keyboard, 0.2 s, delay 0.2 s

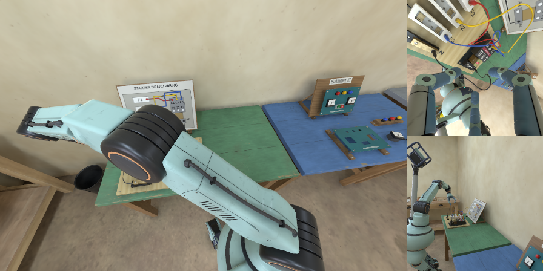R -278 469 290, 54 81 22, 74 -58 32, 59, tips 0 -38 146, 32 19 146, -32 19 147. Base. Head -20 53. Camera 718, 0 80 60, 100 0 0

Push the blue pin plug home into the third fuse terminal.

esc
